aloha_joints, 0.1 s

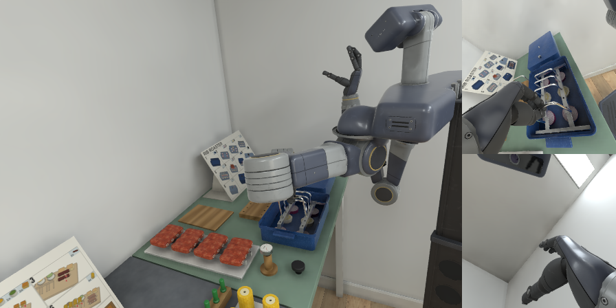R joints -35 19 25 132 -8 25 13, 334 -154 631, 66 14 74, -69 -27 67, 96, tips 15 -12 123, 21 106 124, 4 106 125, -13 107 122, -28 104 102. L joints 77 96 -104 130 85 -38 1, 347 163 180, 0 0 -100, -61 79 0, 0, tips 15 -45 124, 24 -52 125, 6 -52 126, -10 -43 56, -22 -42 51. Torso joints 685. Base. Camera -214 872 694, 73 -60 -33, -66 -74 -13
[1.344, 1.683, -1.820, 2.269, 1.487, -0.662, 0.015, 0.00, 0.015, -0.045, 0.124, 0.024, -0.052, 0.125, 0.006, -0.052, 0.126, -0.010, -0.043, 0.056, -0.022, -0.042, 0.051, -0.608, 0.324, 0.433, 2.311, -0.142, 0.443, 0.220, 1.00, 0.015, -0.012, 0.123, 0.021, 0.106, 0.124, 0.004, 0.106, 0.125, -0.013, 0.107, 0.122, -0.028, 0.104, 0.102, 0.685, 0.000, 0.000, 0.000]

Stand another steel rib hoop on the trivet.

[1.341, 1.679, -1.830, 2.267, 1.475, -0.659, 0.019, 0.00, 0.016, -0.053, 0.121, 0.023, -0.048, 0.124, 0.006, -0.048, 0.124, -0.011, -0.043, 0.056, -0.022, -0.042, 0.052, -0.610, 0.322, 0.434, 2.313, -0.140, 0.443, 0.218, 1.00, 0.015, -0.012, 0.123, 0.021, 0.106, 0.124, 0.004, 0.106, 0.125, -0.013, 0.107, 0.122, -0.028, 0.104, 0.102, 0.685, 0.000, 0.000, 0.000]
